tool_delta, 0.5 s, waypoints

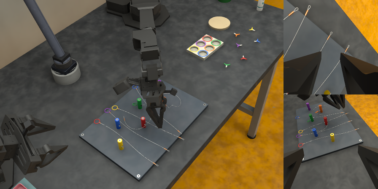R -247 626 465, 65 58 49, 57 6 -82, 66. L -1 741 591, 7 87 -49, -8 -49 -87, 23. Camera 819, -5 72 69, 100 7 0

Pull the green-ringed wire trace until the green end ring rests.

R500500500500500500500 L515491491509509530500
